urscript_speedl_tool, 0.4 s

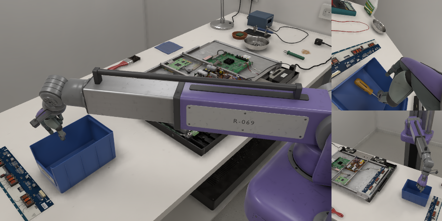R -367 633 736, 15 99 7, -80 8 59, 24, tips 15 18 122, 15 77 123, 6 37 87, -9 31 79, -18 33 70. Camera 1596, -1 59 80, 100 2 0

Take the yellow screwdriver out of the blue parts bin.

speedl(in_tool([0.066, -0.007, 0.028, 0.00, -0.01, -0.02]), a=5)
rq_move(189)
set_thumb([0.000, 0.000, 0.000])
set_index([0.000, 0.000, 0.000])
set_middle([0.000, 0.000, 0.000])
set_ring([0.000, 0.000, 0.000])
set_little([0.000, 0.000, 0.000])
